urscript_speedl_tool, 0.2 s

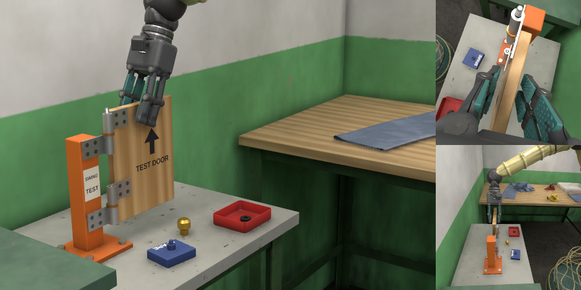R -160 313 1281, -24 91 -34, -81 1 59, 36. Camera 555, 0 28 96, 100 1 0

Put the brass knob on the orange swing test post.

speedl(in_tool([-0.003, -0.002, -0.133, 0.00, 0.00, 0.00]), a=5)
rq_move(162)
